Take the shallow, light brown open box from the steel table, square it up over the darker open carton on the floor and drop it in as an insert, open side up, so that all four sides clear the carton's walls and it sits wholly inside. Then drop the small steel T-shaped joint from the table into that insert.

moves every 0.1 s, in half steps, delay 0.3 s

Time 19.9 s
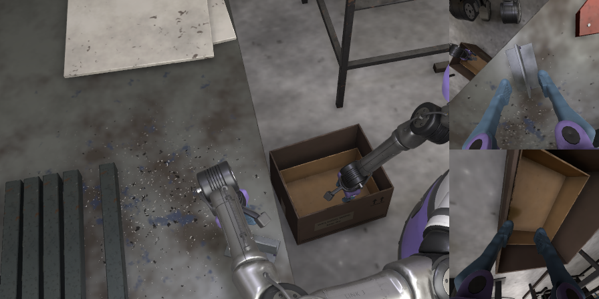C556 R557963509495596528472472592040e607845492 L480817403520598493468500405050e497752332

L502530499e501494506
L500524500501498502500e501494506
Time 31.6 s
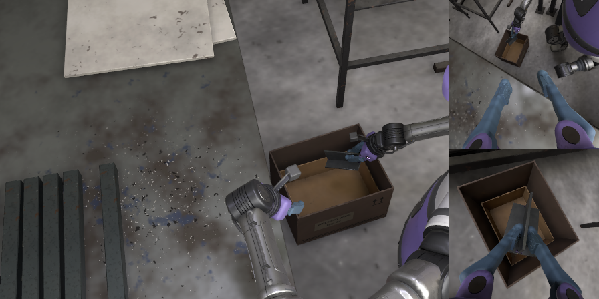C556 R563942531448582524542500591004e658854500 L504803417535582545579500438049e506751315

R494542501 L500500500
R495526494
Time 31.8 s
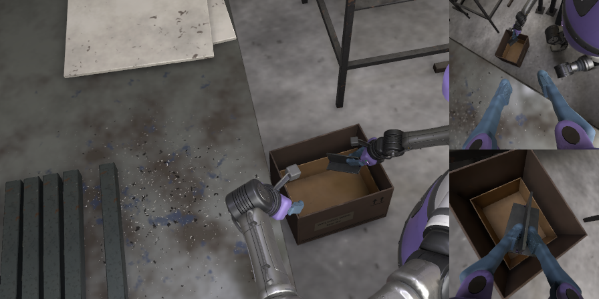C556 R565953533449581527547500588004e650857494 L504803417535582545579500438049e506751315

R497522495498500501500
R500512504500500500500
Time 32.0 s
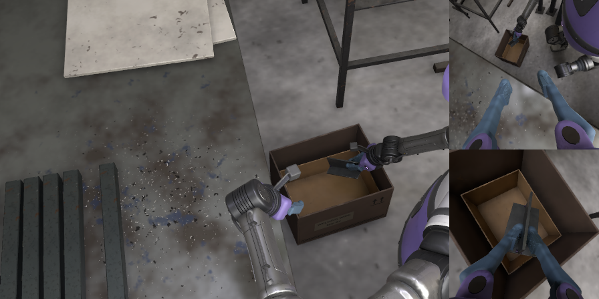C556 R565962534449582528549500587004e641857493 L504803417535582545579500438049e506751315

R501498517
hold
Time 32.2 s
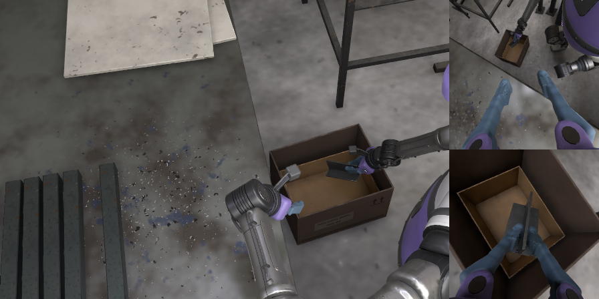C556 R565965533449581528549500587004e635856493 L504803417535582545579500438049e506751315

R498498501501500502500
R500500500
